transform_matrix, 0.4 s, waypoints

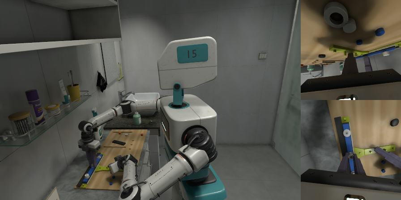R 567 -171 47, 0 0 -100, -85 53 0, 21. L 458 -149 35, 48 -69 -54, 82 57 0, 0. Base. Camera 296 804 765, -11 -94 -33, -99 13 -7
right matrix: -0.530 -0.848 0.000 0.567 -0.848 0.530 0.001 -0.171 -0.001 0.000 -1.000 0.047; gripper: 0.021
left matrix: -0.308 0.820 0.481 0.458 0.448 0.572 -0.687 -0.149 -0.839 0.004 -0.544 0.035; gripper: 0.000
base: 0.000 0.000 0.000

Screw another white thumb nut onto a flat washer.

right matrix: -0.044 -0.999 -0.001 0.568 -0.999 0.044 0.001 -0.171 -0.001 0.001 -1.000 0.047; gripper: 0.036
left matrix: -0.321 0.818 0.478 0.458 0.459 0.575 -0.677 -0.147 -0.829 0.002 -0.560 0.028
